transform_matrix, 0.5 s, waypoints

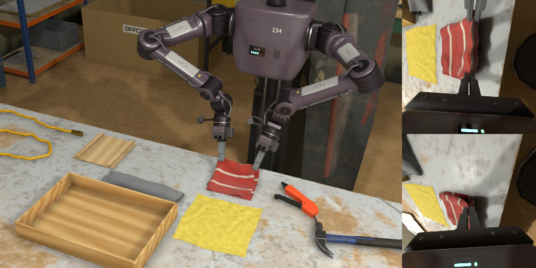R 407 -60 52, 46 22 -86, -88 -1 -47, 4. L 404 73 51, 46 -19 -87, -88 -1 -47, 3. Base. Camera 1888 413 1114, -80 -30 -53, -37 93 3
right matrix: 0.115 -0.883 0.455 0.407 -0.974 -0.011 0.225 -0.060 -0.193 -0.469 -0.862 0.052; gripper: 0.004
left matrix: -0.084 -0.882 0.463 0.404 -0.982 -0.006 -0.188 0.073 0.169 -0.470 -0.866 0.051; gripper: 0.003
base: 0.000 0.000 0.000

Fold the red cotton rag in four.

right matrix: 0.137 -0.820 0.556 0.376 -0.974 -0.011 0.224 -0.061 -0.178 -0.573 -0.800 0.031; gripper: 0.005
left matrix: -0.104 -0.820 0.563 0.372 -0.983 -0.004 -0.186 0.072 0.154 -0.573 -0.805 0.029; gripper: 0.004
